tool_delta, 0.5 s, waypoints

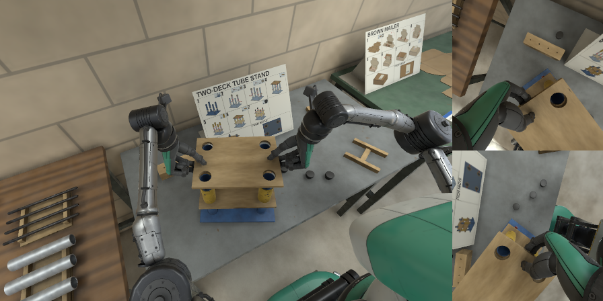R 118 518 368, -79 61 2, 61 79 1, 10, tips 16 40 124, 24 65 125, 7 64 124, -10 43 55, -22 42 50. L -97 521 356, 76 65 1, 65 -76 -1, 10, tips 15 -36 123, 24 -62 125, 7 -60 125, -11 -43 56, -22 -41 51. Base. Camera 770, -3 79 61, 100 4 0

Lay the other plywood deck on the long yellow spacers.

R500507504499500500490t500507498i499495498m500496499r500499500l500500500 L501494505500501501490t501493498i499503499m499505497r500500500l501501501 B500500500
